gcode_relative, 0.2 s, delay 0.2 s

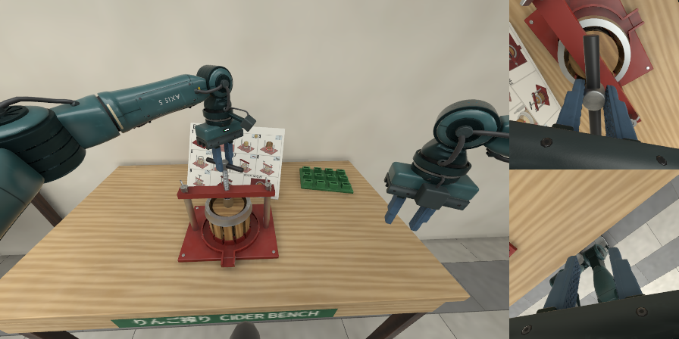R 366 -324 249, 0 -1 -100, -45 -89 1, 34. L 550 62 280, -1 -1 -100, -69 72 0, 23. Base. Head -2 34. Camera 118 -4 554, 83 -3 -56, -4 -100 0

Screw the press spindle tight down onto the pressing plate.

T2 G91 G1 X0.0 Y0.0 Z0.0 A0.0 B0.0 C0.0 S41.9
